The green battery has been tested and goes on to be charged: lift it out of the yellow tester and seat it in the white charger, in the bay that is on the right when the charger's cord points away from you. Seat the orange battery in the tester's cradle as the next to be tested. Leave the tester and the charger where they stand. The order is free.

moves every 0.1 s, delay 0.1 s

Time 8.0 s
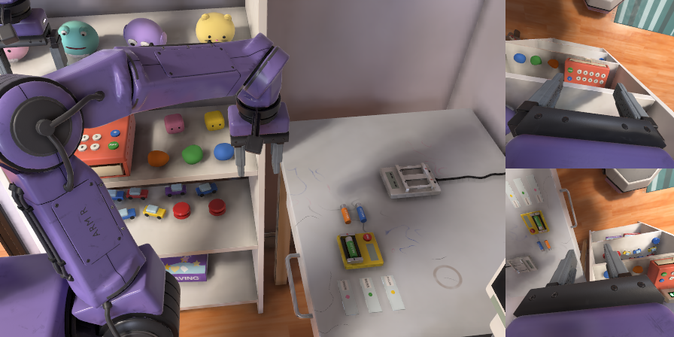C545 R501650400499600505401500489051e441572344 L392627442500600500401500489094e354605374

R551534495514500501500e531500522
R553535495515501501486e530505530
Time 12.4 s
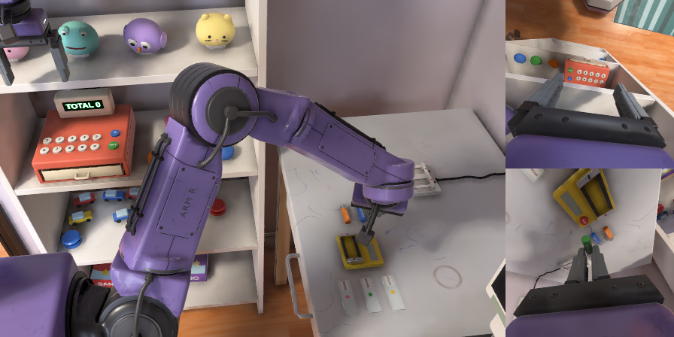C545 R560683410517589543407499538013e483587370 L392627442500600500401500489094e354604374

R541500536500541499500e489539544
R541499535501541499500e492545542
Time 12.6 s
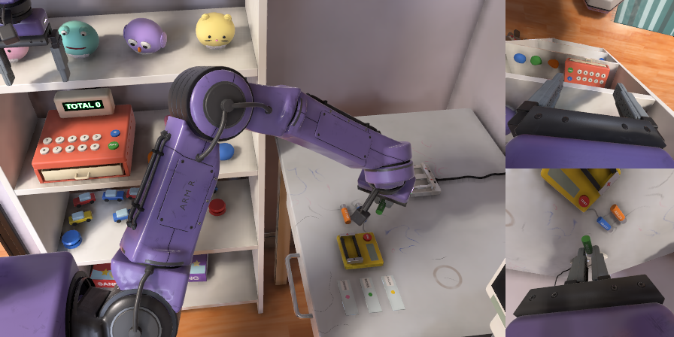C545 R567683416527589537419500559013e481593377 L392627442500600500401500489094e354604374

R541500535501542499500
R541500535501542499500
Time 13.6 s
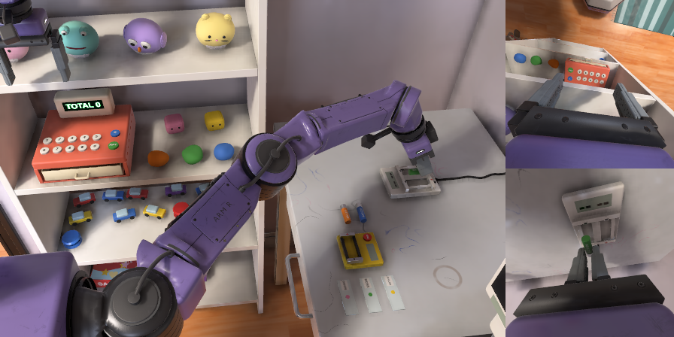C545 R593688439546588505489500599000e501633386 L392627442500600500401500489094e354604374

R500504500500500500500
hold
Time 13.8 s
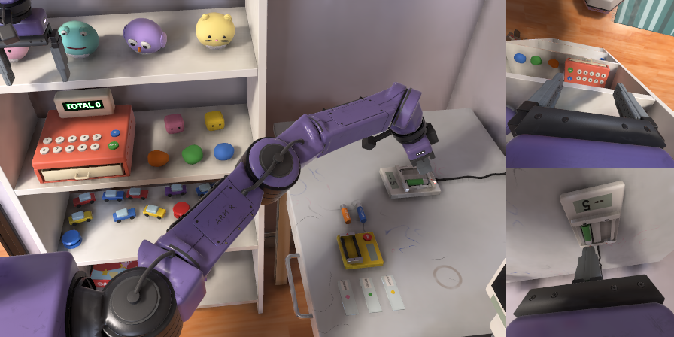C545 R593689440546588506488500599000e501634386 L392627442500600500401500489094e354604374

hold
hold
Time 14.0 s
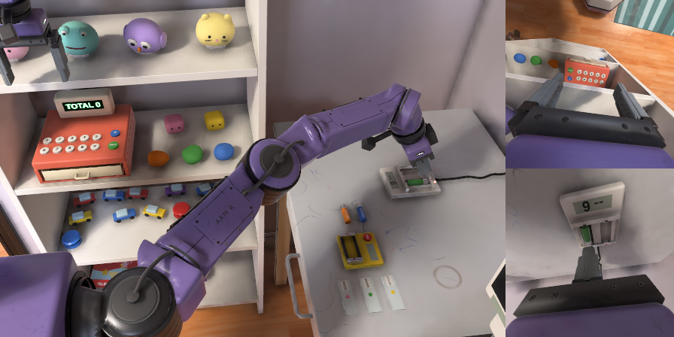C545 R593689440546588505489500599000e501634385 L392627442500600500401500489094e354604374

R499499499500501500524
hold
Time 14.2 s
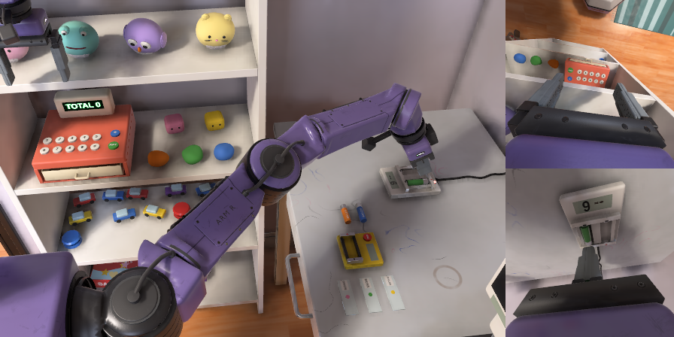C545 R593689439546589505489500599015e501634385 L392627442500600500401500489094e354604374

R499499499500502500500
hold
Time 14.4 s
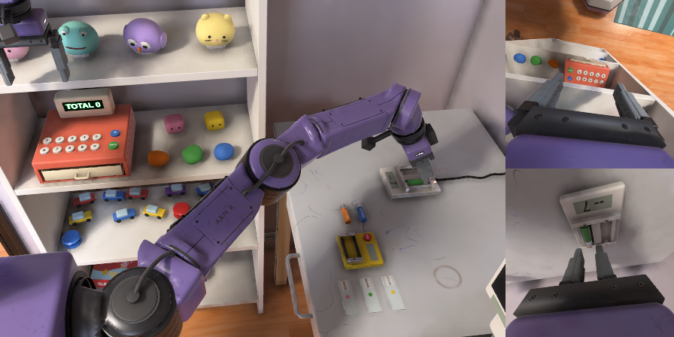C545 R593689439546589505490500599024e501634386 L392627442500600500401500489094e354604374

R500500499500502500500
hold
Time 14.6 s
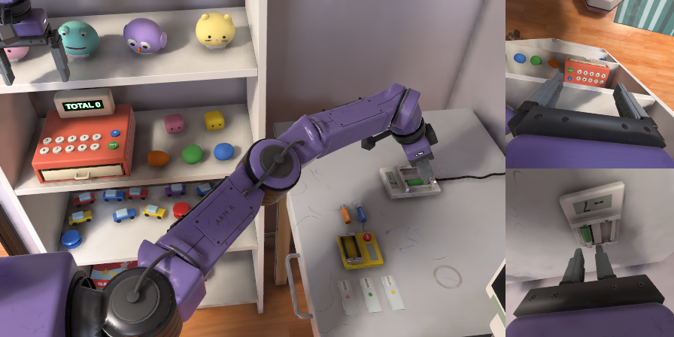C545 R593689439546589504491500600024e501634385 L392627442500600500401500489094e354604374

R499500499
hold
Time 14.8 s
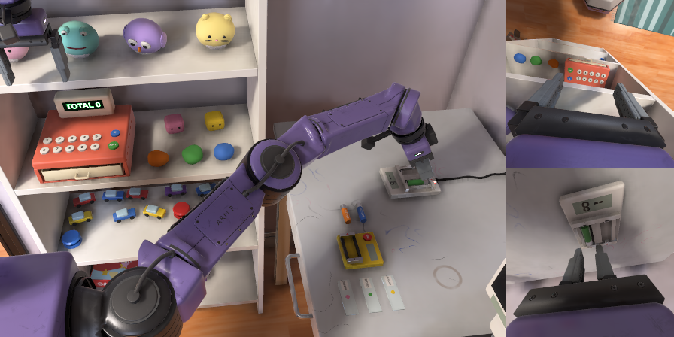C545 R593689439546589504492500600024e501634385 L392627442500600500401500489094e354604374

hold
hold
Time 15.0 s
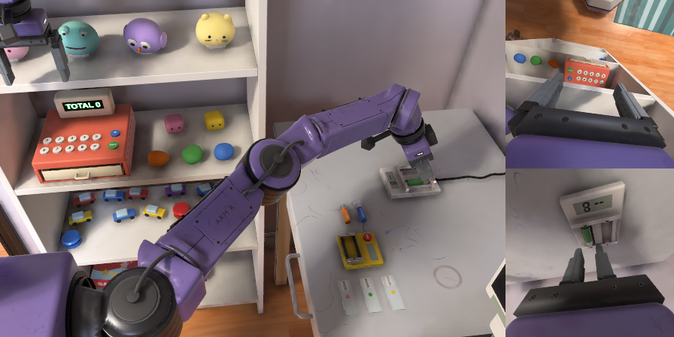C545 R593689439546589504492500600024e501634386 L392627442500600500401500489094e354604374

R500499500
hold
R500502500
R500507500
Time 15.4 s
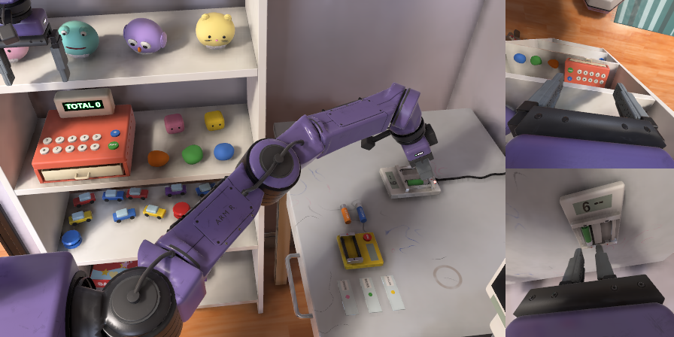C545 R593689439546589504492500600024e501634385 L392627442500600500401500489094e354604374

R501512500500499499500
R501515499
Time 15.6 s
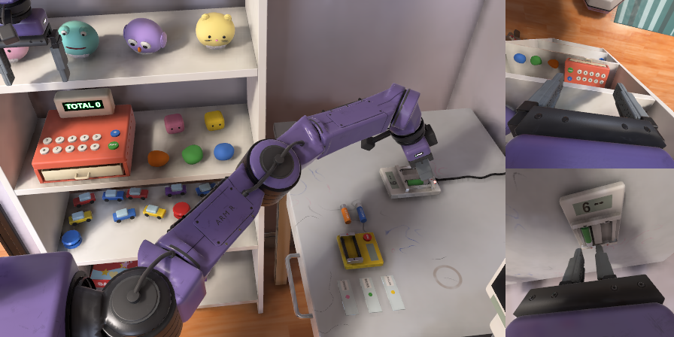C545 R593690439546589504492500600024e501635385 L392627442500600500401500489094e354604374

R500514499
R499511500
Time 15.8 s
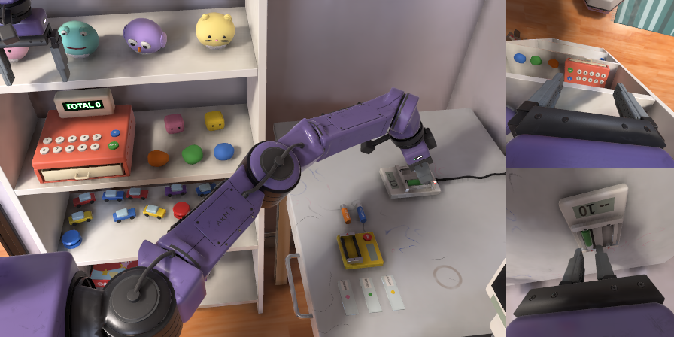C545 R593693439547588504491500600024e501636386 L392627442500600500401500489094e354604374

R499507500
hold
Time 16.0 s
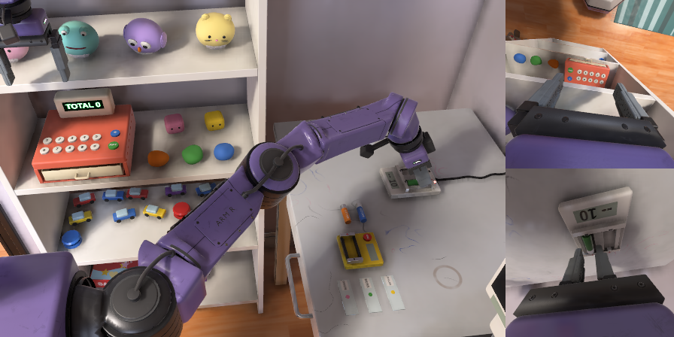C545 R593695439547588504491500600024e501637386 L392627442500600500401500489094e354604374

R500502500
hold
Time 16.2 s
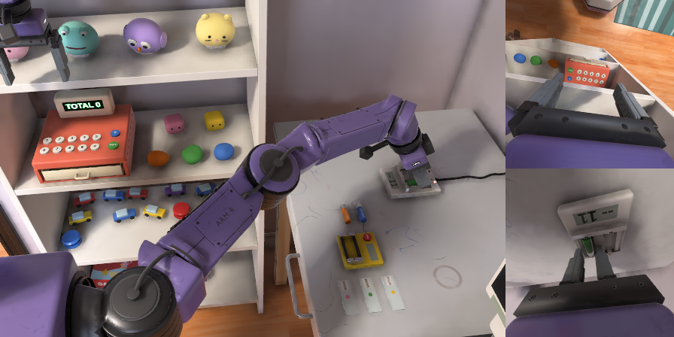C545 R593696439547588504491500600024e501637386 L392627442500600500401500489094e354604374

hold
hold
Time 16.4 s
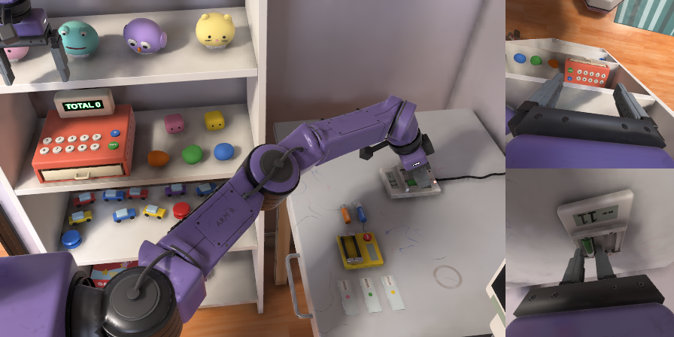C545 R593696439547588504491500600024e501638386 L392627442500600500401500489094e354604374

R500499500500500500476
hold
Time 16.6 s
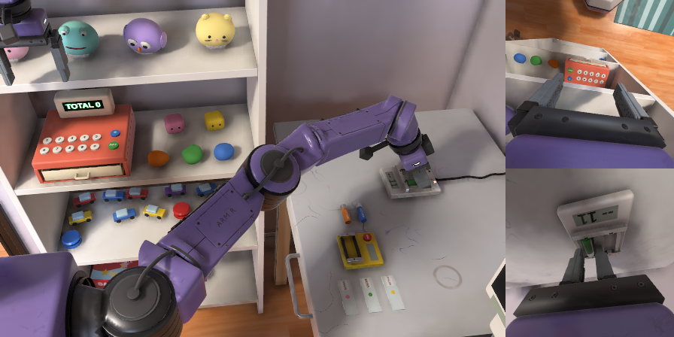C545 R593696439547588504491500600022e501638386 L392627442500600500401500489094e354604374

hold
hold
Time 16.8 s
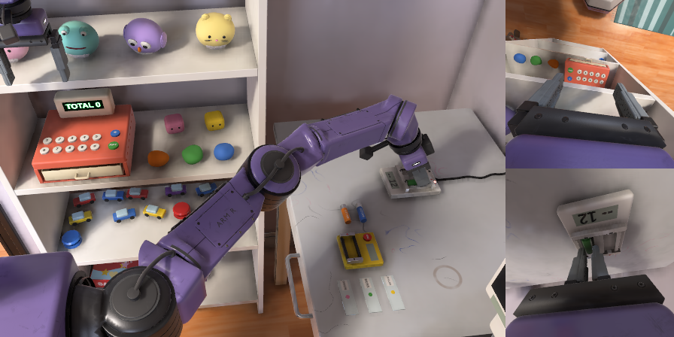C545 R593696439547588504491500600013e501638386 L392627442500600500401500489094e354604374

R499499499
R499494500
R500489500500499500500
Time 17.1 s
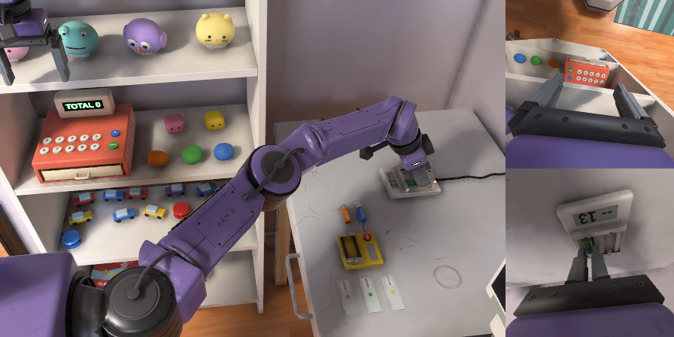C545 R593696439547588504491500600013e501637386 L392627442500600500401500489094e354604374

R500484501
R500483500
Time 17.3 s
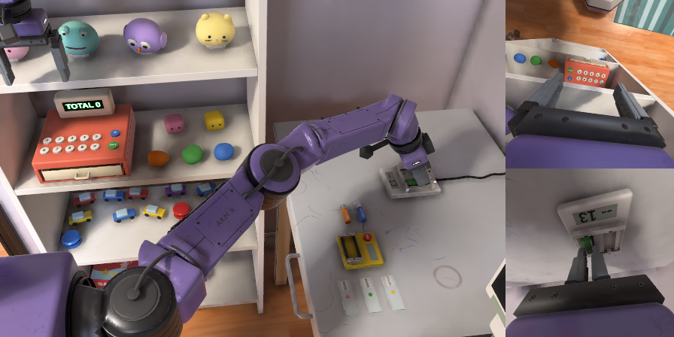C545 R593694439547588505490500600013e501636386 L392627442500600500401500489094e354604374

R500486501
R499490501
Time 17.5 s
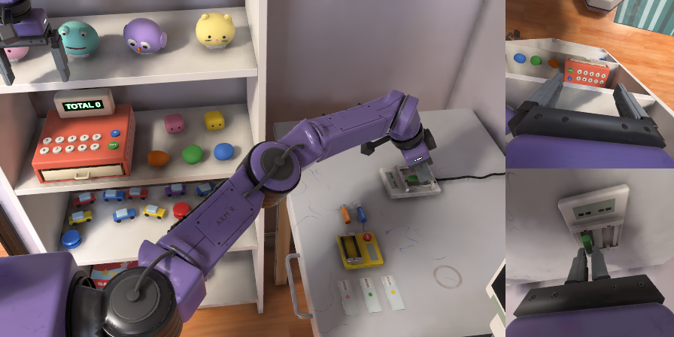C545 R593691439547588505490500599013e501635386 L392627442500600500401500489094e354604374

R500494501
R500496500
